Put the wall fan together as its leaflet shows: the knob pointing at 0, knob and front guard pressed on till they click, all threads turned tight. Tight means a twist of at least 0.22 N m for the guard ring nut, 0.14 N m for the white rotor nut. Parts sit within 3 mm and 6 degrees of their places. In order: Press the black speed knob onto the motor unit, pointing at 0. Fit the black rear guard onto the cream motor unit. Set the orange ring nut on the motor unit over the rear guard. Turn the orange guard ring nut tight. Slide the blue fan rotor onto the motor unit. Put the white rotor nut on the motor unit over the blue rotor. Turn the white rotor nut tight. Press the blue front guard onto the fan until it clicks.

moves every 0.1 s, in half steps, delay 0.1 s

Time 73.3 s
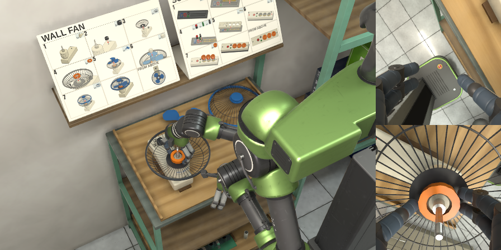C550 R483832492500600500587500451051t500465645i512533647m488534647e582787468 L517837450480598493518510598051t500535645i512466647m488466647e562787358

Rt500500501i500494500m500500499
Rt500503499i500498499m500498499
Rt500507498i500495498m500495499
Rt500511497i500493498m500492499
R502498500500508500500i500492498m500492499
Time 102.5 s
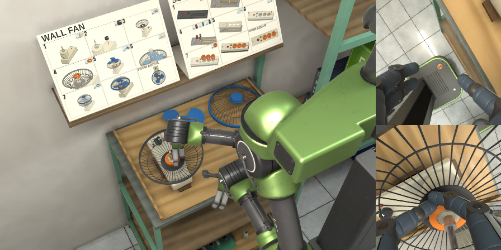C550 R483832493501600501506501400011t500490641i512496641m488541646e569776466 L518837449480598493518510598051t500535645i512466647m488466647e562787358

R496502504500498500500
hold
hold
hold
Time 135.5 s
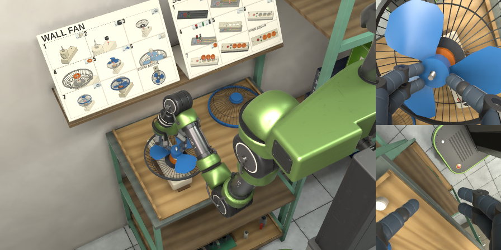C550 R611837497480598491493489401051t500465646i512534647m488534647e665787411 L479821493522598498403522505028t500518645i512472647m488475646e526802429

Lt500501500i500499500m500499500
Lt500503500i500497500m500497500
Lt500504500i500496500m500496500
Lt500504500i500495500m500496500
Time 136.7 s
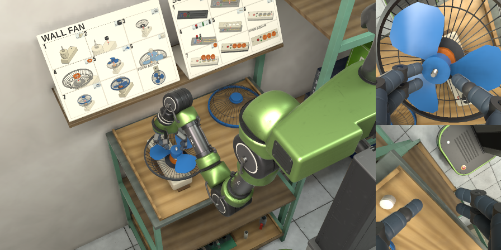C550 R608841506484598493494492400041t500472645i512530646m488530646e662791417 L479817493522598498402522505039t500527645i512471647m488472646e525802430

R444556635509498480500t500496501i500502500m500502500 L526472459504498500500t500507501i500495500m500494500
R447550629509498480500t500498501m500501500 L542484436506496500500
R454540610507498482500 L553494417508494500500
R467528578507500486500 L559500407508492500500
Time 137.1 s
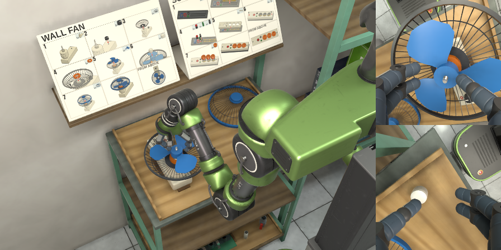C550 R599851529495600498495498400046t500468645i512531646m488531647e650802439 L484813486521598501402521504049t500534646i512467647m488468646e527803426

R479516549 L561504405508492498500
R491508522502500496500 L561508409508492496500
R498502508 L559512417506494496500
L554520425504494496500
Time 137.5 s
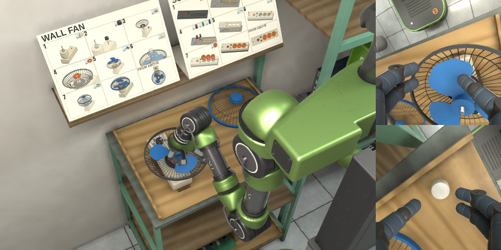C550 R595854538500600500495500400046t500468646i512531646m488531647e643804450 L494814470522597507402522500051t500535646i512466647m488466646e538805410

L552530433502498496500
L551540443500502494500
L551548451500510496500
L552552459502520500500
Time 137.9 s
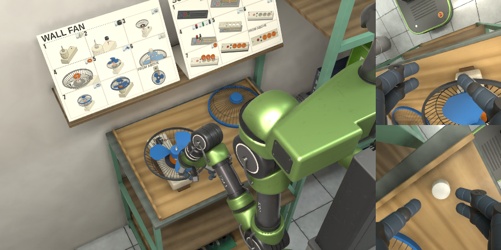C550 R595854538500600500495500400046t500468646i512531646m488531647e643805450 L503819459524597509403524500051t500535646i512466647m488466646e549803394

L554554467506532504500
L556554475510544507500
L557552479514550509500
L557550481515554511500
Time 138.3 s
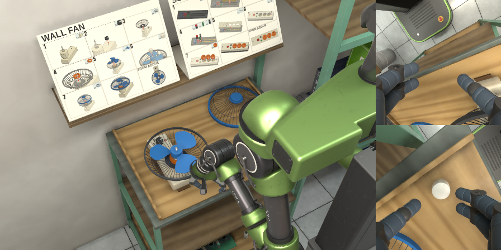C550 R595854538500600500495500400046t500468646i512531646m488531647e643805450 L512829454523597507404521520051t500535646i512466647m488466646e557798378

L551542483517552511500
L541532486513542511500
L529520492512530507500
L516510495
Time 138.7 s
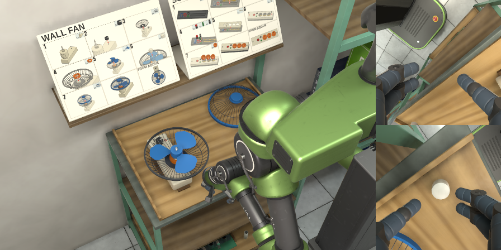C550 R595854538500600500495500400046t500468646i512531646m488531647e643805450 L520836451519598509413513548051t500535646i512466647m488466646e561789361

L506504498
hold
hold
R500508498
R500520498
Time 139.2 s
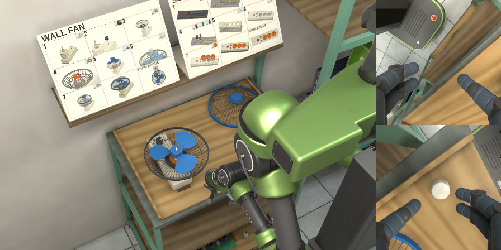C550 R595854538500600500495500400046t500468646i512531646m488531647e643805450 L522837451519598510415511552051t500535646i512466647m488466646e562787358

R498534498
R498544498
R498546498
R500544500
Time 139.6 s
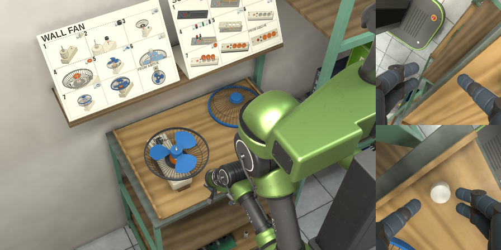C550 R595859538500600500495500400046t500468646i512531646m488531647e643804450 L522837451519598511415511552051t500535646i512466647m488466646e562787358

R500536500
R500526500
R500514498502500500500
hold
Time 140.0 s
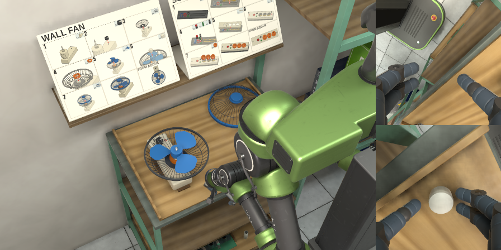C550 R595866538500600500495500400046t500468646i512531646m488531647e643805450 L522837451519598510415511552051t500535646i512466647m488466646e562787358

hold
Rt500504500i500496500m500496500
Rt500505500m500495500
Rt500505500i500495500m500495500
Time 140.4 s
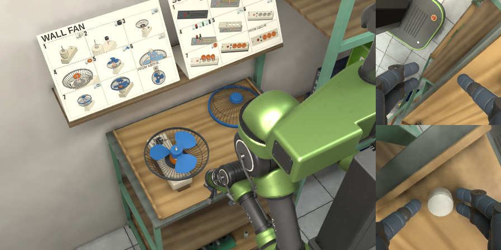C550 R595867538500600500495500400045t500468646i512531646m488531647e643804450 L522837451519598510415511552051t500535646i512466647m488466646e562787358

Rt500505500i500495500m500495500
Rt500505500i500496500m500495500
Rt500505500i500496500m500495500
Rt500505500i500496500m500495500
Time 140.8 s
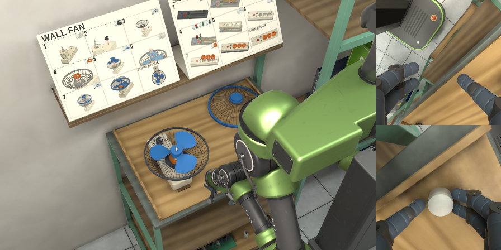C550 R595867538500600500495500400033t500475646i512525646m488524647e643804450 L522837451519598510415511552051t500535646i512466647m488466646e562787358

Rt500505500i500496500m500495500
Rt500501500i500501500m500495500
Rt500503499i500498499m500498499
Rt500507497i500495498m500495498
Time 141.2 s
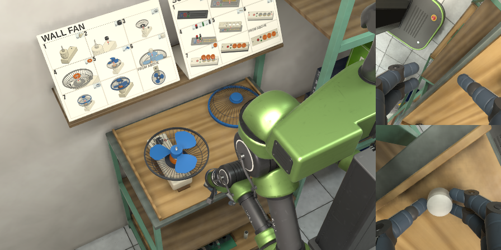C550 R595867538500600500495500400027t500478646i512523647m488520647e643804450 L522837451519598510415511552051t500535646i512466647m488466646e562787358

Rt500510496i500493498m500494497
Rt500508497i500495499m500494498
Rt500507498i500494499
hold
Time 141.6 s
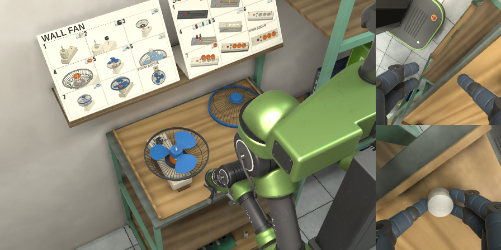C550 R595867538500600500495500400025t500480645i512523646m488521646e643804450 L522837451519598510415511552051t500535646i512466647m488466646e562787358

Rm500493498
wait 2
R502492500t500507498i500493498
R500482500
R490466497498496500500
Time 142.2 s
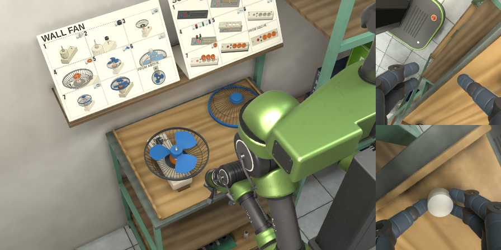C550 R595866538500600500495500400025t500480645i512523646m488520646e643804450 L522837451519598510415511552051t500535646i512466647m488466646e562787358

R472452494496492500500t500508498m500492498
R439440486494482500500
R409436477494472500500i500492498
R382432467494464498500
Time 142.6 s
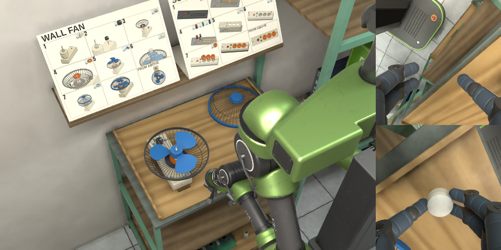C550 R589858536500600498501498400025t500480645i512522646m488520646e642805451 L522837451519598510415511552051t500535646i512466647m488466646e562787358

R370432461492460498500t500509497
R364428456492458500500t500510497i500492498
R364428454494458500500
R365428452496460500500m500492497
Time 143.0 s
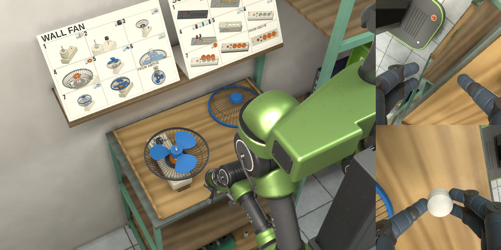C550 R567846530503600495525494403024t500480645i512522646m488520646e635805460 L522837451519598510415511552051t500535646i512466647m488466646e562787358

R367426450496460502500
R367426450496460502500
R369424448498462502500
R369426446500462502500
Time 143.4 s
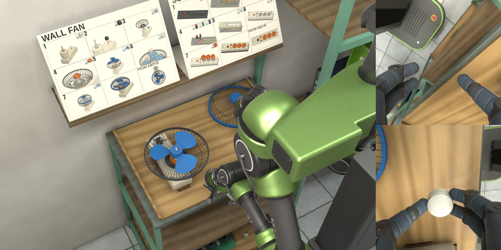C550 R543834522504600494547493412024t500480645i512522646m488520646e622804468 L522837451519598510415511552051t500535646i512466647m488466646e562787358

R371426445500464504500
R373430445500464504500
R377434443502466504500
R379442441502466504500
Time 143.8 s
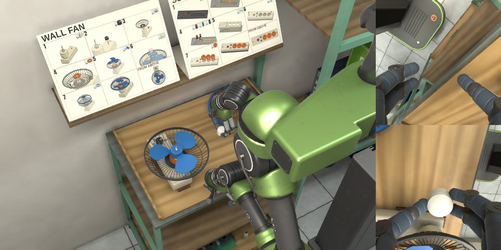C550 R521822513504600495565494425024t500480645i512522646m488520646e605799472 L521837451519598510415511552051t500535646i512466647m488466646e562787358

R381450441502466504500
R383460439502468504500
R385468437504468506500
R393476440504472506500
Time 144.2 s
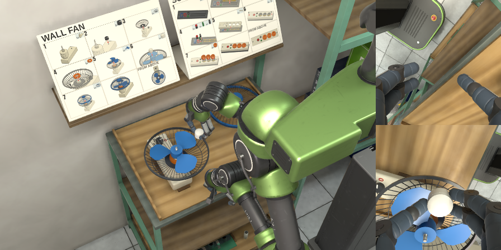C550 R499814503503600497579496439024t500480645i512522646m488520646e590791473 L521837451519598510415511552051t500535646i512466647m488466646e562787358

R407484445504476506500
R430496458502482506500
R454504471502486504500
R477512485
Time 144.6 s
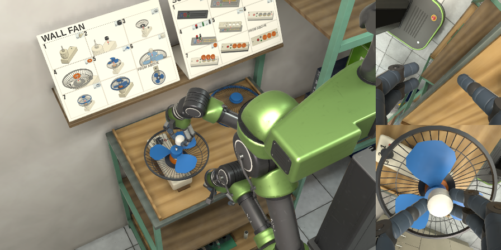C550 R483812494501600500587499451024t500480645i512522646m488520646e579784470 L521837451519598511415511552051t500535646i512466647m488466646e562787358

R492510494
R500508498
R504504498500500502500
hold
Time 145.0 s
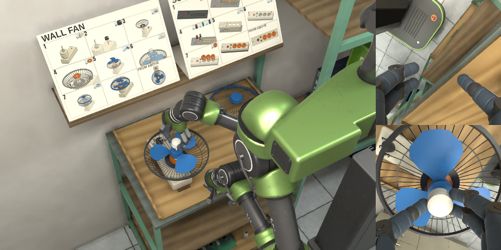C550 R481814493500600500588500453024t500480645i512522646m488520646e577783470 L521837451519598510415511552051t500535646i512466647m488466646e561787358

hold
R502498500
R502498500
R502500498
R504502496
R504506494
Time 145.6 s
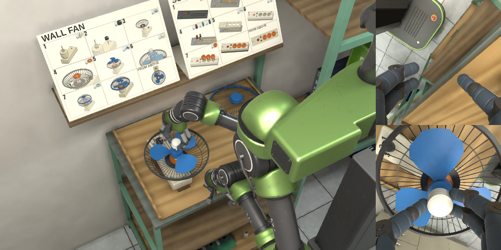C550 R481814493500600500588500453024t500480645i512522646m488520646e578784470 L521837451519598510415511552051t500535646i512466647m488466646e562787358

R504508496
R502510498
R502512500
R502512500
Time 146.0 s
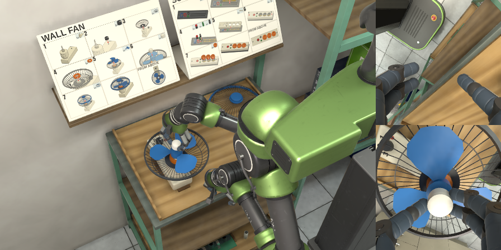C550 R481815492500600500588500453024t500480645i512522646m488520646e578784469 L521837451519598510415511552051t500535646i512466647m488466646e562787358

R502512500
R502510498
R504510498
Rt500509497i500491497
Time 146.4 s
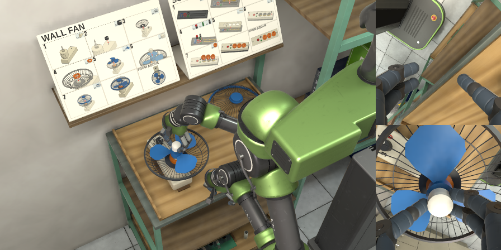C550 R481818492500600500588500453024t500480645i512522646m488520646e579784469 L521837451519598510415511552051t500535646i512466647m488466646e562787358

R504504500
hold
hold
R504504500500546500500t500512496i500490497m500491497
R504504500500592500500i500489497m500490497
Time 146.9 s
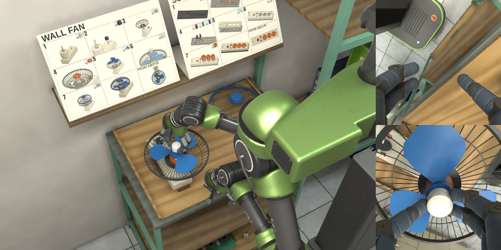C550 R481818492500600500588500453024t500480645i512522646m488520646e579784469 L521837451519598511415511552051t500535646i512466647m488466646e562787358

R504504500500628500500
R504504500500638500500
R504504498502640500500
R504502498502640500500
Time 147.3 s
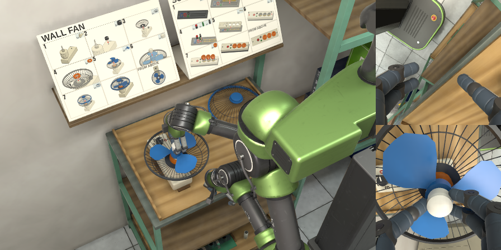C550 R481818492500600499535499406024t500480645i512522646m488519646e573780467 L521837451519598511415511552051t500535646i512466647m488466646e562787358

R504502496502640500500
R506502498500634500500t500510497i500492498m500493498
R504500498500596500500t500503499i500497499m500498499
R504498500500544498500t500499500i500501500m500501500
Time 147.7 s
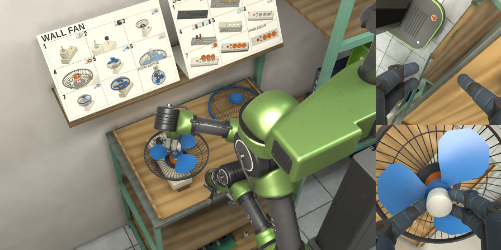C550 R482818492499600500465500406024t500479645i512521646m488519646e561767467 L521837451519598510415511552051t500535646i512466647m488466646e562787358

R502498498500470498500t500498500i500502500m500502500
R502498498500414500500t500498500i500504500m500504500
R502498498502376500500t500497500i500505500m500505500
R504496500502364500500t500494500i500505501m500506501
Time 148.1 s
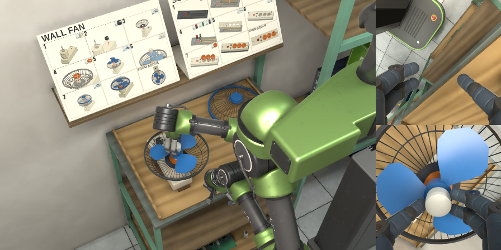C550 R481819492500600499474499403030t500476645i512524646m488522646e561767467 L521837451519598511415511552051t500535646i512466647m488466646e562787358

R502498500502360500500t500493500i500503501m500505501
R502498500502360500500t500499500i500499501m500501501
R502500498502360500500t500506500i500498500m500497500
R502498500502368502500t500503500i500497500
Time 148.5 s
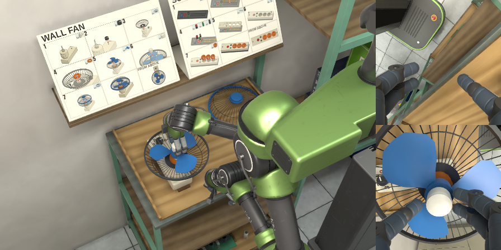C550 R481818492501600500545499411040t500470645i512528647m488526647e573780467 L521837451519598511415511552051t500535646i512466647m488466646e562787358

R502498500502408502500t500505500i500495500m500495500
R502498502500460502500t500505500i500495500m500495500
R504498500500532500500i500495500m500495500
R504500500498588500500t500505500i500500499m500500499
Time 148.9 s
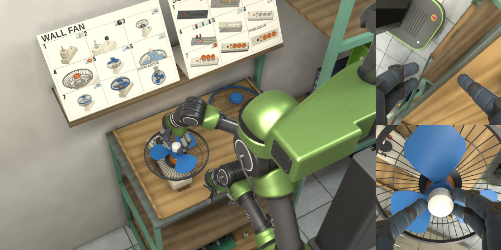C550 R481818492500600500587500451028t500478645i512524647m488522647e579784469 L521837451519598510415511552051t500535646i512466647m488466646e562787358

R504498500500624500500t500501500i500499500m500499500
R502498500500636502500t500506498i500496499m500495499
R504498500502640500500t500511496i500491498m500491498
R506498500502640500500t500514494i500489496m500488496
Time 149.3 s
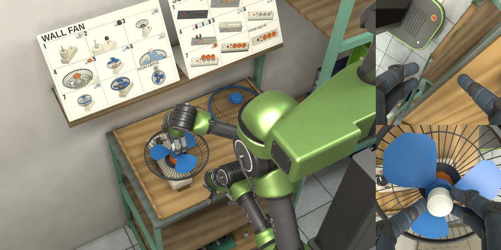C550 R481818492500600499535499406025t500479645i512522647m488520647e573780467 L521837451519598511415511552051t500535646i512466647m488466646e562787358

R506498498500640500500i500489497m500490497
R506498498500632500500t500511497i500492498m500492498
R506496498502594500500t500504500i500498500m500498500
R504496498502542500500t500499500i500501500m500501500
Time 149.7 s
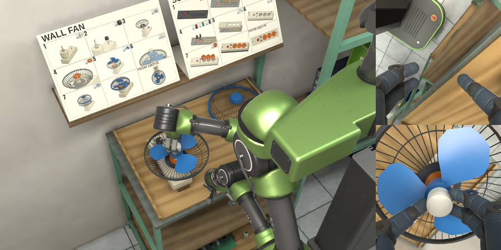C550 R481819493500600500457500410024t500479645i512521646m488519646e561767467 L521837451519598510415511552051t500535646i512466647m488466646e561787358

R502498498500470500500t500498500i500503500m500503500
R502498498500412500500t500497500i500504500m500504500
R502498498500376500500t500496500i500505500m500505500
R502498498502362500500t500493500i500504500m500507500
